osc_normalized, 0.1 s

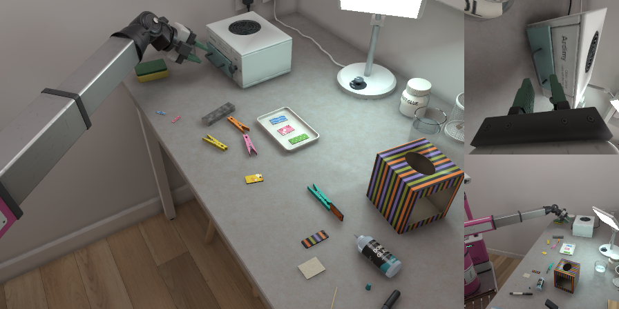R 114 1069 84, 55 55 -63, 44 45 78, 30. Camera 541 66 690, -24 69 -69, 96 28 -6

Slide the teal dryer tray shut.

[-0.037, -0.042, 0.084, 0.000, 0.000, 0.000, -0.50]
